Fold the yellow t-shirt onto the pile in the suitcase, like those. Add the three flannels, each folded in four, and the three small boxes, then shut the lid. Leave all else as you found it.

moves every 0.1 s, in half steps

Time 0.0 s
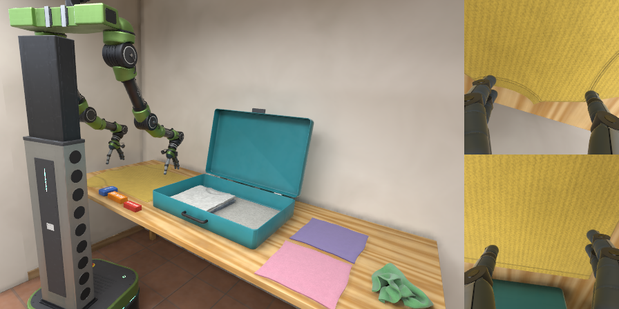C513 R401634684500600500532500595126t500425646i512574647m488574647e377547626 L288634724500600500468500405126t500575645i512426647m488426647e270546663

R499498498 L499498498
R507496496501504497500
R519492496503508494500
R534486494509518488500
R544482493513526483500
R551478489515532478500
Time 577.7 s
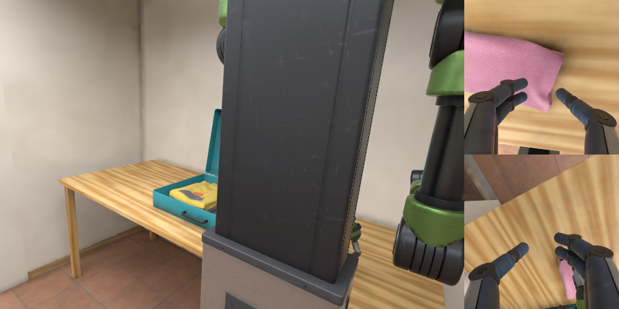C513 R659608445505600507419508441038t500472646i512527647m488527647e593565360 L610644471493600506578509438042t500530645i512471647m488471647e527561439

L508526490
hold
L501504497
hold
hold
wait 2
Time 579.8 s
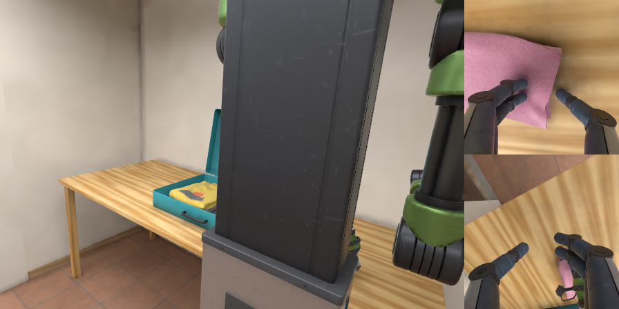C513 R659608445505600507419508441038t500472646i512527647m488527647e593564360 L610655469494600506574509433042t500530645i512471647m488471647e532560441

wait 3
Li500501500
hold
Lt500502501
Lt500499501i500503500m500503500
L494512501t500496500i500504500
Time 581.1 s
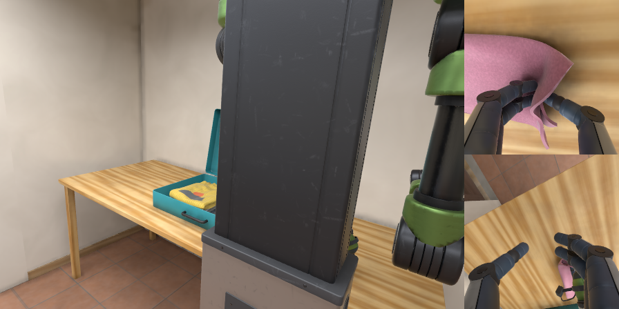C513 R659608445505600507419508441038t500472646i512527647m488527647e593565360 L609656471494600507574509433003t500507638i512487642m488487642e532560441

L486506504t500491498i500513497m500511498
L486506504t500493499i500510498m500509499
L486506504
L485508506t500490497i500511497m500510497
L485508506
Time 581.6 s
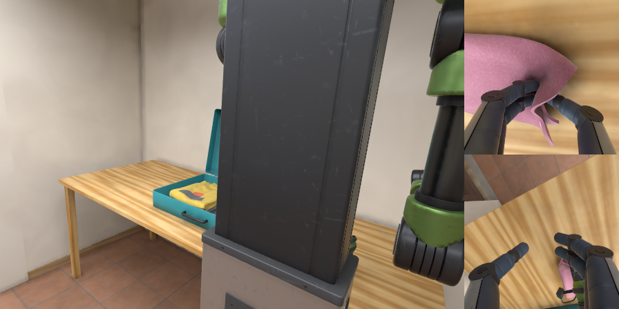C513 R659608445505600507419508441038t500472646i512527647m488527647e593565360 L608655472494600507574509433002t500508640i512489644m488489644e531560441

L487508505t500486494i500513495m500513495
L489508504t500482491i500517493m500517493
L488508503t500481490i500518492m500518492
L489508502m500518492
Li500518492
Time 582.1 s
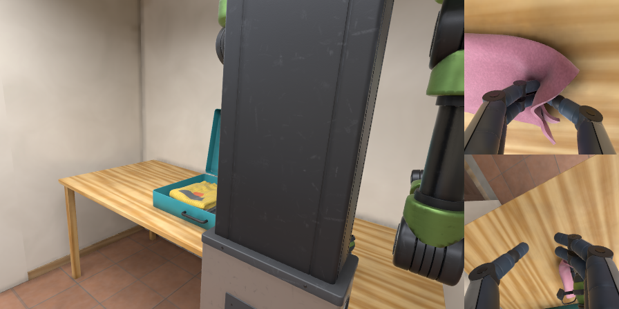C513 R659608445505600507419508441038t500472646i512527647m488527647e593565360 L607655472494600507574509433001t500508640i512490644m488489644e530560441

hold
L493506500
Lt500480490
hold
Lt500480489
Li500519491m500519491
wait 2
L491498501
L489490502
L485480506
L484468509
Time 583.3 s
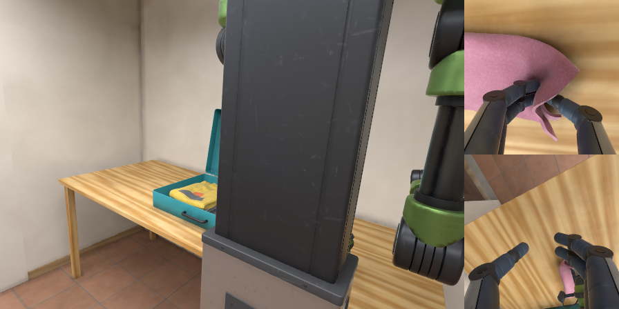C513 R659608445505600507419508441038t500472646i512527647m488527647e593565360 L606653473494600506574509433001t500508641i512490644m488489644e529561441

L479460515
L473452521t500480489
L467450526
L463448531
L461448532m500520491
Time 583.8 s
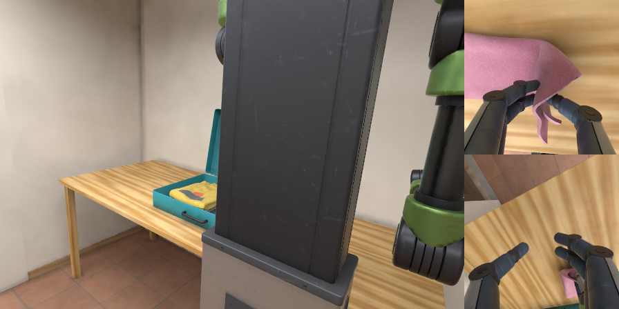C513 R659608445505600507419508441038t500472646i512527647m488527647e593565360 L600644478494600506574509433001t500507641i512490644m488489644e523562439

L457450534
L457452537
L455456538
L453462539
L453470539
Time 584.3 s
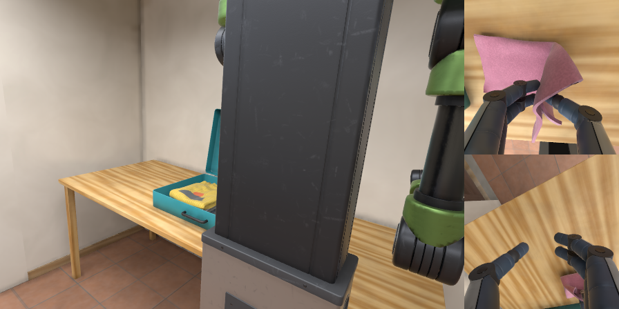C513 R659608445505600507419508441038t500472646i512527647m488527647e593565360 L592636485494600506574509433001t500508641i512490644m488489645e518563438

L454484541
L454498541
L455510538
L458518536
L463522531
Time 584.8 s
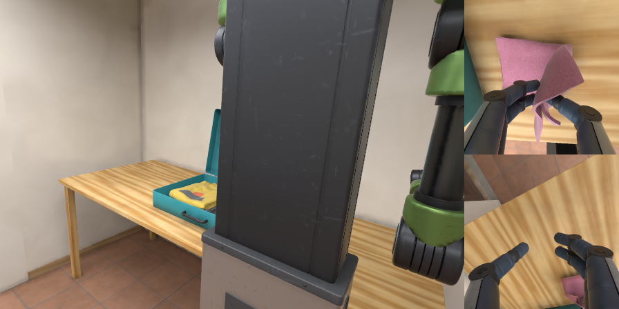C513 R659608445505600507419508441038t500472646i512527647m488527647e593565360 L583636493494600506574509433001t500508641i512490644m488489645e516563439

L468522525
L478514518
hold
L495502503
hold
hold
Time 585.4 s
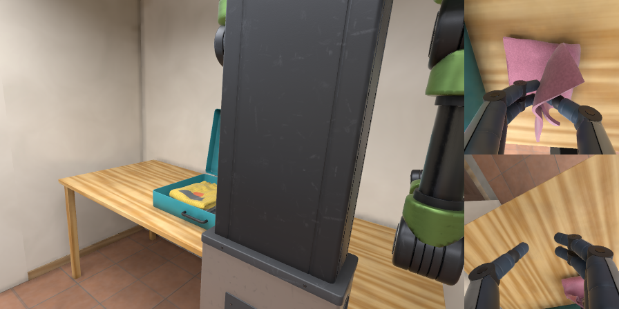C513 R659608445505600507419508441038t500472646i512527647m488527647e593565360 L580639496494600506574509433001t500508641i512490644m488489645e516563440

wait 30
Lt500479488
hold
hold
L494504506500498500500
L489510513
L483518522500494500500
L480522525500492500500
L478526526
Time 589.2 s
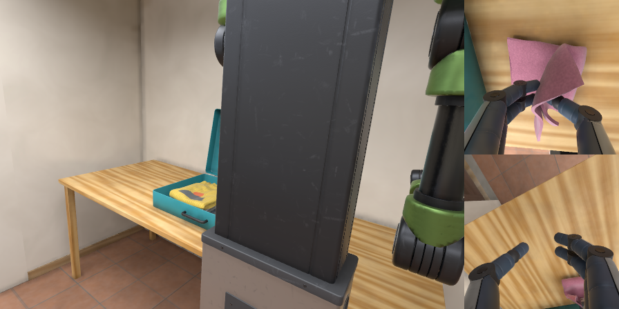C513 R659608445505600507419508441038t500472646i512527647m488527647e593565360 L578641499494600506575509435001t500508641i512490644m488489645e517563441

L477526528502494499500
L478526526
L479526524
L483522522
L485520518500500500500
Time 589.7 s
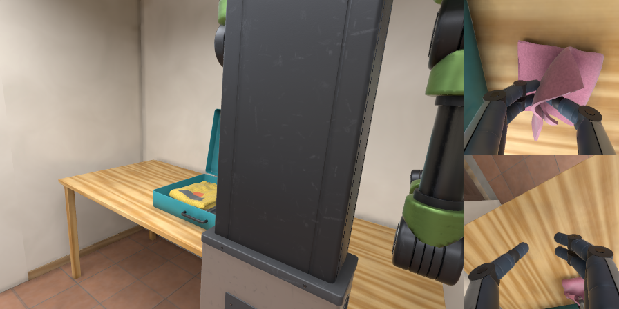C513 R659608445505600507419508441038t500472646i512527647m488527647e593565360 L574646504494600506577509437001t500507641i512490644m488489645e517562444

hold
hold
hold
hold
hold
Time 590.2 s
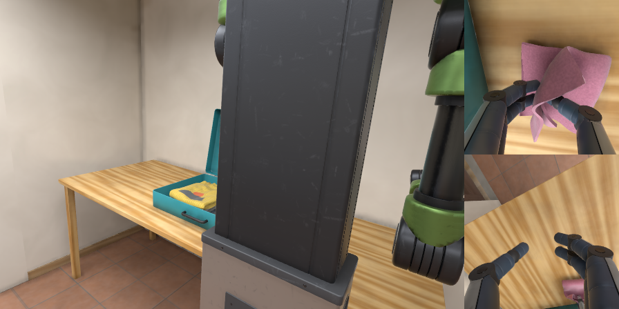C513 R659608445505600507419508441038t500472646i512527647m488527647e593565360 L573648506494600506577509437001t500507641i512490644m488489645e518562446

hold
hold
hold
hold
hold
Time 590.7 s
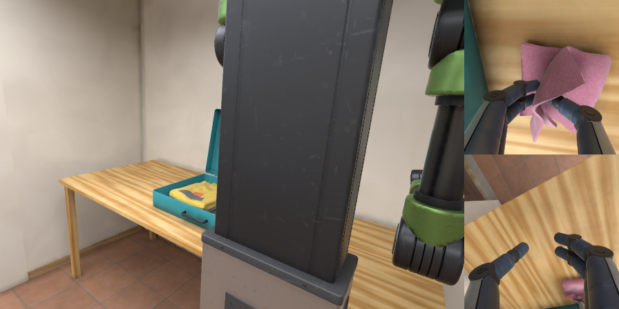C513 R659608445505600507419508441038t500472646i512527647m488527647e593565360 L573648506494600506577509437001t500507641i512490644m488489645e518562446

hold
hold
hold
hold
hold
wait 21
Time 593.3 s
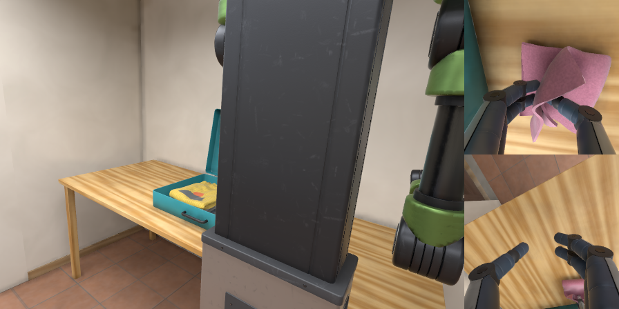C513 R659608445505600507419508441038t500472646i512527647m488527647e593565360 L573648506494600506577509437001t500507641i512490644m488489645e518562446

hold
hold
hold
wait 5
L498500501
Lt500480489i500518491m500519491
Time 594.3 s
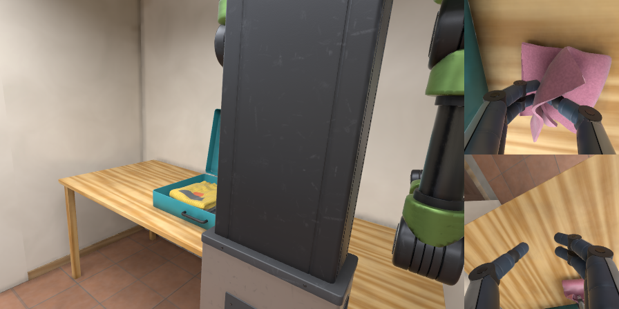C513 R659608445505600507419508441038t500472646i512527647m488527647e593565360 L573648506494600506577509437001t500507641i512490644m488489645e518562446

L497500502t500482490i500517492m500517492
L497500502t500485493i500514494m500515494
L494502501t500490496i500510496m500510496
L494502501t500493498i500508497m500508497
L494502501t500497499i500505498m500505498
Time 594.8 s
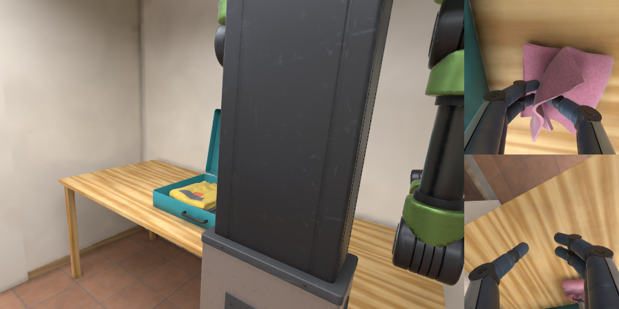C513 R659608445505600507419508441038t500472646i512527647m488527647e593565360 L573649507494600506577509437003t500508642i512489645m488488645e518562446

L495500503t500505502i500497500m500498500
L493500504t500512503i500492501m500492501
L494500506501500502500t500512503
L491498505503500505500t500513502i500490501m500491501
L492498507506500506500t500506501i500494501m500495501
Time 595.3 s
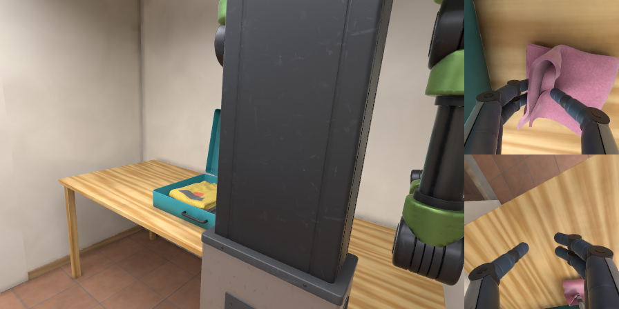C513 R659608445505600507419508441038t500472646i512527647m488527647e593565360 L571649508492599507577510437027t500523645i512479646m488479646e518562447

L491496508506500506500t500506500i500494500m500494500
L491498508506500506500t500504500i500495500m500495500
L489498509506500506500t500505500i500494500m500494500
L490498511507500508500
L487496514509500511500
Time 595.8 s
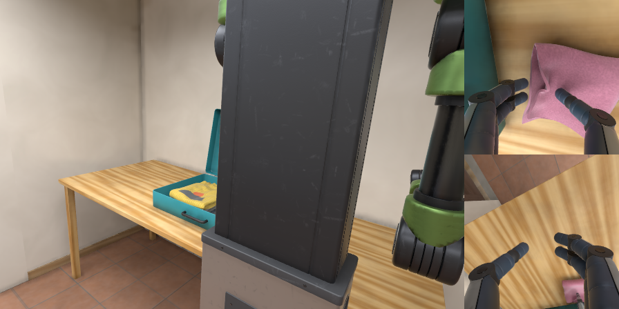C513 R659608445505600507419508441038t500472646i512527647m488527647e593565360 L570649510488599511576516437040t500529645i512472647m488472647e518562447

L485496518511500515500t500501500
L484496521515500517500
L482496524515500517500
L480496525515500517500
L480494525513500514500
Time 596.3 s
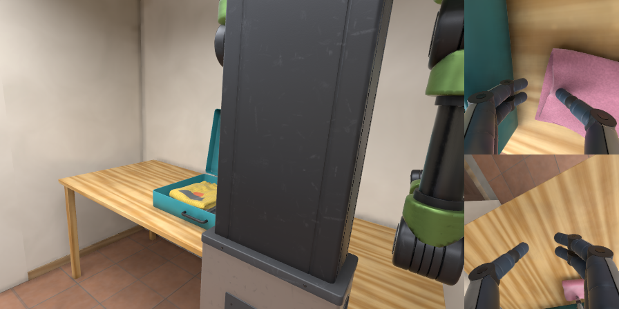C513 R659608445505600507419508441038t500472646i512527647m488527647e593565360 L566648515477595520574530439041t500530645i512471647m488471647e519562447

L480492525510500513500
L481488523509498511500
L487476514
L497464502501500502500t500501500i500499500m500499500
L510456485497500495500
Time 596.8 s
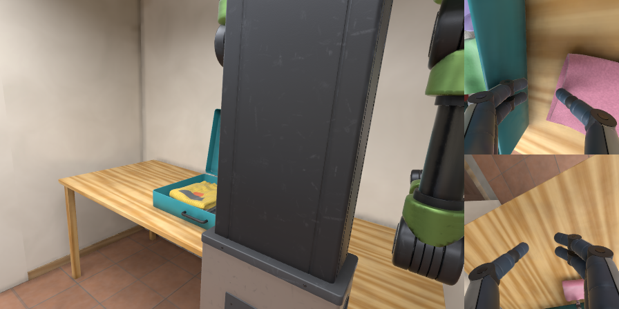C513 R659608445505600507419508441038t500472646i512527647m488527647e593565360 L564644518473593523572536441042t500530645i512471647m488471647e519561447

L524454470492500491500t500502500i500498500m500498500
L539456452490500487500i500499500
L552460442486500485500t500502500i500498500m500498500
L558466433485500483500
L559468431485500483500
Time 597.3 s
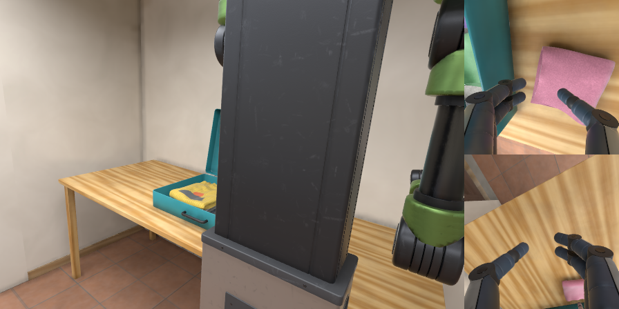C513 R659608445505600507419508441038t500472646i512527647m488527647e593565360 L573636508481597516575525439047t500532645i512469647m488469647e518562443

L554472438488500484500t500501500i500499500m500499500
L546476448490500487500
L530486464492500491500
L516492479
hold
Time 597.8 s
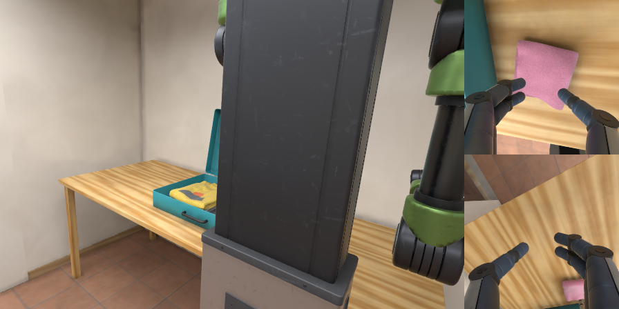C513 R659608445505600507419508441038t500472646i512527647m488527647e593565360 L580633500488599511577516438048t500533645i512468647m488468647e517563441

hold
hold
hold
L508520486499504498500
L517540474498506497500
L524558465497510495500
